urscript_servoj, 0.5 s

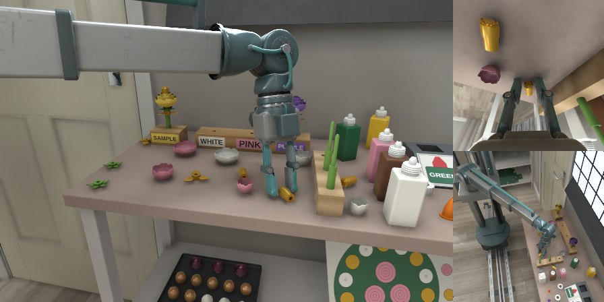R joints -37 85 169 177 -15 -86 -85, 723 436 819, 15 -22 -96, 83 55 0, 27. Torso joints 615. Base. Camera 737 -37 1077, -22 90 -38, 97 23 -1
servoj([-0.6492, 1.4890, 0.169, 0.177, -0.2661, -1.5070, -1.4864])
rq_move(183)
set_torso([0.615])
set_base([0.000, 0.000, 0.0000])

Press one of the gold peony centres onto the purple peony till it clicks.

rq_move(234)
